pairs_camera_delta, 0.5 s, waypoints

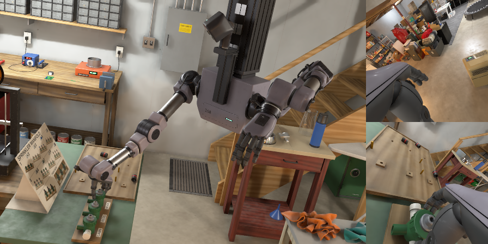R -400 339 1935, -16 92 35, 46 -25 85, 61, tips 13 8 124, 24 84 125, 5 84 125, -12 43 56, -28 39 52. L 199 100 1269, -16 92 36, 62 -19 76, 96, tips 15 12 123, 26 -105 124, 5 -106 125, -16 -106 122, -40 -102 103. Base. Camera 1148, 16 -92 -36

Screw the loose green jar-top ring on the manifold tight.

R: position x=-1 y=+1 z=+0 rotation rx=+3.7 ry=-22.0 rz=-8.5 grip=+7 thumb thumb_x=+2 thumb_y=-3 thumb_z=+0 index index_x=+1 index_y=+3 index_z=+0 middle middle_x=+0 middle_y=+5 middle_z=+0 ring ring_x=+0 ring_y=-2 ring_z=+8 little little_x=+0 little_y=-2 little_z=+7 | L: position x=+0 y=+0 z=+0
